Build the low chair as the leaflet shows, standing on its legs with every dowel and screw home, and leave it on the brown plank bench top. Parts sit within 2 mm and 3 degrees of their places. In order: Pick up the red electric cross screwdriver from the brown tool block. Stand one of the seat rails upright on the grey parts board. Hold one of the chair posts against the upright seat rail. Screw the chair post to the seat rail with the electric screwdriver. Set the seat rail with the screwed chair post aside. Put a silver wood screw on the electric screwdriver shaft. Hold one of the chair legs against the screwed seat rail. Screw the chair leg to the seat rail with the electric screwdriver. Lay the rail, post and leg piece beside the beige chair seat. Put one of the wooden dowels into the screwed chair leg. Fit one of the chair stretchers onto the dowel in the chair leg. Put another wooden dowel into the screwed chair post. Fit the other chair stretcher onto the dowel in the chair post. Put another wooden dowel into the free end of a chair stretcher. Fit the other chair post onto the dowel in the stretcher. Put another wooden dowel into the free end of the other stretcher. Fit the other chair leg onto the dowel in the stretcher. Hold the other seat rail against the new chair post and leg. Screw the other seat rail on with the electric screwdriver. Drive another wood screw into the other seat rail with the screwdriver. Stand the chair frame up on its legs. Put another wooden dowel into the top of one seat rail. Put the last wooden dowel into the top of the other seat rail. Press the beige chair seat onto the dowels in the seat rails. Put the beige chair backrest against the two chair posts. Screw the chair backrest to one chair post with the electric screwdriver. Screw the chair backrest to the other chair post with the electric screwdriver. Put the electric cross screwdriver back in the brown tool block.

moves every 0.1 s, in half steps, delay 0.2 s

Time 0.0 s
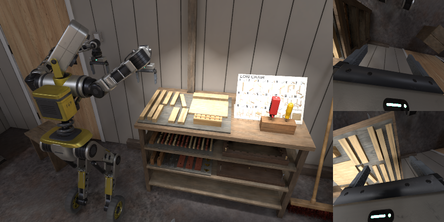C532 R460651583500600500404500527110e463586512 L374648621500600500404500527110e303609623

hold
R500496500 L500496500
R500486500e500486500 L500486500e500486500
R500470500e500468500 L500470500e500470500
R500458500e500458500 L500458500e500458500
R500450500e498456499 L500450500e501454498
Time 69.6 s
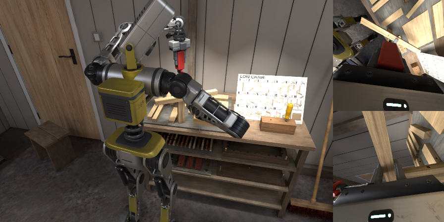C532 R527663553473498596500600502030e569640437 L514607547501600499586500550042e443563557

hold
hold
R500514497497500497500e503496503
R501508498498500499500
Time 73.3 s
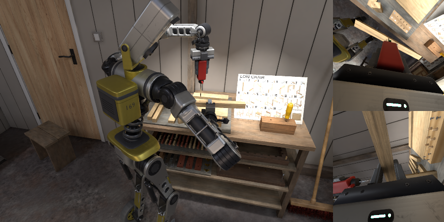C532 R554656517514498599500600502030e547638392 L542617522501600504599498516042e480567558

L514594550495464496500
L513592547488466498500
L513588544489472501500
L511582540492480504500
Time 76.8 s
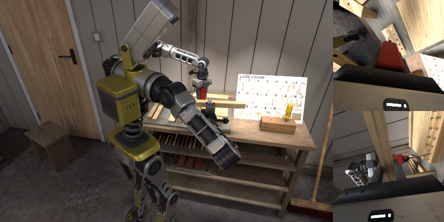C532 R554656517514498599500600502030e547638392 L547662543501600499586500551042e480590568

L500496500
L500488500
L500480500
L500470500
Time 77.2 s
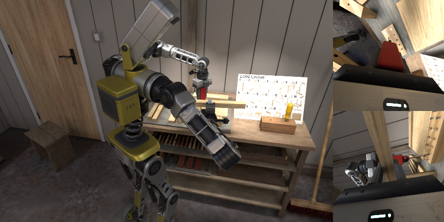C532 R554656517514498599500600502030e547638392 L547661543500600499586500551042e480590568

L500462500
L500450500
L500442500
L498450499
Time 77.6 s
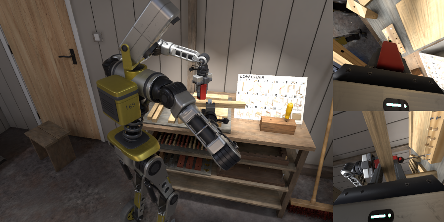C532 R554656517514498599500600502030e547638392 L547653543500600499586500551042e480586567

L500462500
L500478500
hold
hold
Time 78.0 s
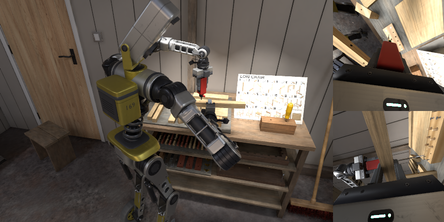C532 R554656517514498599500600502030e547638392 L547645543500600499586500551042e479582567

hold
hold
hold
hold
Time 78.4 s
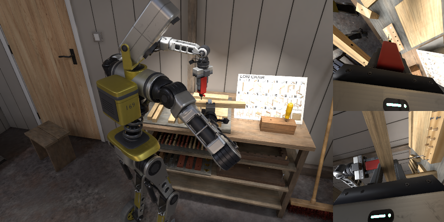C532 R554656517514498599500600502030e547638392 L547645543500600499586500551042e479582567

L500500500
hold
hold
hold
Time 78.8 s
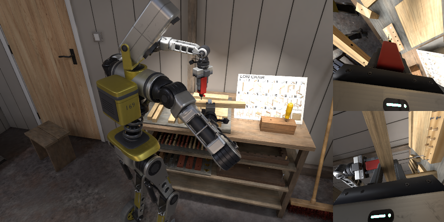C532 R554656517514498599500600502030e547638392 L547645543500600499586500551042e479582567

R491500511 L485496509
R480502525501496498500 L468494523
R462506547504490495500 L446494541
R445508564505480494500 L426494556
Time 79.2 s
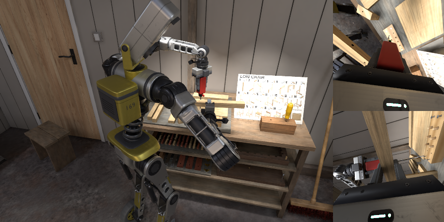C532 R552656519513498599501600502030e546642394 L543645545501600499586500551042e476581570

R434510575507470495500 L414492564
R428512578501460498500e560498590 L410490566
R432514574496460502500e564484593 L409492568
R443514564492466504500e559474589 L409492568
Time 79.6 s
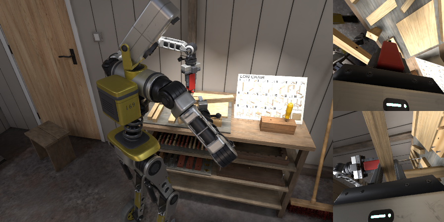C532 R538658535491494599503600506030e552647410 L526644558501600499586500551042e458579582

R459510547492478504500e535484567 L407492566
R476506529496490502500e512498539 L407490566
R487502513499496502500e502504517 L409490568
Re499502504 L409490568
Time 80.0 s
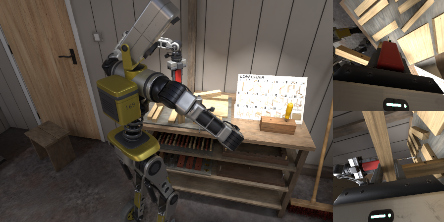C532 R529661546474498597500600502030e560645425 L505642573501600499586500551042e435580589

L409490568
L410492566
L412492567
R500500500 L412490567
